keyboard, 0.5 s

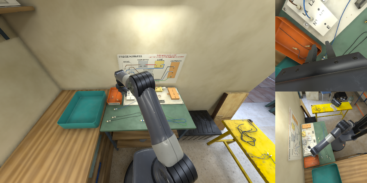R -122 619 577, 3 100 5, 86 0 -50, 28. Base. Head 0 45. Camera 728, 0 71 71, 100 0 0

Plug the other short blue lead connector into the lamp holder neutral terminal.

> a28 f11 s32 k17 e19 j15
